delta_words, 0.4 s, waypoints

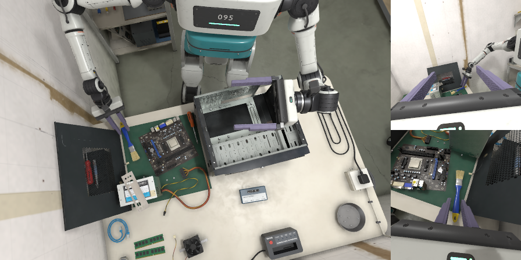R -353 1049 244, 22 85 -48, -91 0 -42, 31. L 118 649 227, -100 7 -2, -2 1 100, 128. Base. Camera 1802, -1 97 22, 100 1 0

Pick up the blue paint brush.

R right 2 down 31 near 18 tipaway 0 L right 0
